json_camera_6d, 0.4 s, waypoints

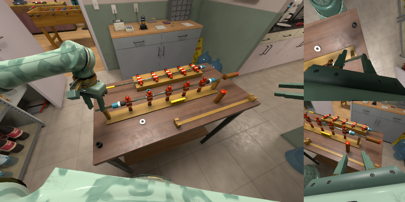R 557 -49 436, -52 -21 83, 65 -73 23, 42. L -240 27 439, -9 75 65, -98 -19 9, 45. Base. Head 7 50. Camera 521, 0 -64 -77
{"right": {"position": [0.557, -0.049, 0.436], "rotation": [-0.556, -0.655, -0.511, 0.649, -0.727, 0.226], "gripper": 0.042}, "left": {"position": [-0.240, 0.027, 0.439], "rotation": [-0.190, 0.630, -0.753, -0.978, -0.192, 0.086], "gripper": 0.045}, "base": [0.000, 0.000, 0.000], "head": [0.120, 0.879]}

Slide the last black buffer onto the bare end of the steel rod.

{"right": {"position": [0.559, -0.054, 0.433], "rotation": [-0.560, -0.657, -0.505, 0.651, -0.726, 0.223], "gripper": 0.042}, "left": {"position": [-0.250, 0.117, 0.436], "rotation": [-0.344, 0.404, -0.848, -0.918, -0.334, 0.214], "gripper": 0.045}, "base": [0.000, 0.000, 0.000], "head": [0.122, 0.879]}
